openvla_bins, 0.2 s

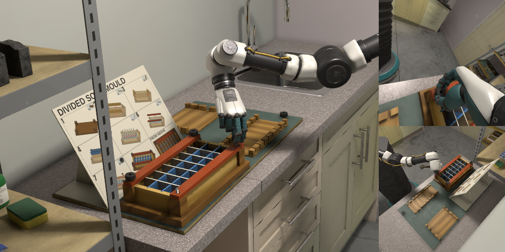R 134 30 1696, 5 92 39, 23 37 -90, 18, tips 15 28 124, 24 59 126, 6 62 125, -10 43 56, -22 42 51. Base. Camera 815, -6 -92 -39

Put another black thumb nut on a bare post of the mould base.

128 130 129 128 128 128 7 128 128 128 128 128 128 128 128 128 128 128 128 128 128 128 128 128 128
